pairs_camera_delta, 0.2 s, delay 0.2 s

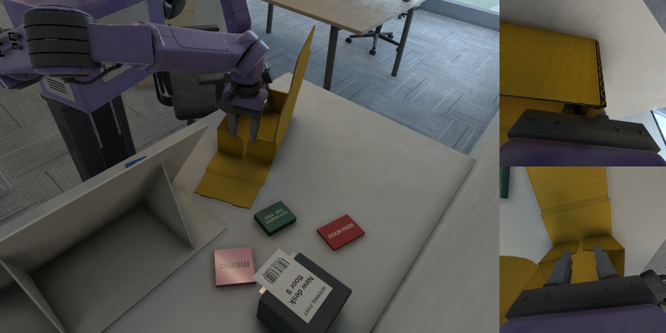R -15 -84 817, -5 71 70, -94 -26 20, 43. L 61 -193 1023, 38 73 56, 32 -68 66, 14. Base. Camera 596, 5 -71 -70

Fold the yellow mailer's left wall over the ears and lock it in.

R: position x=+3 y=+2 z=+1 grip=+1 | L: position x=+4 y=+2 z=+1 rotation rx=+0.1 ry=+0.4 rz=-0.3 grip=-10
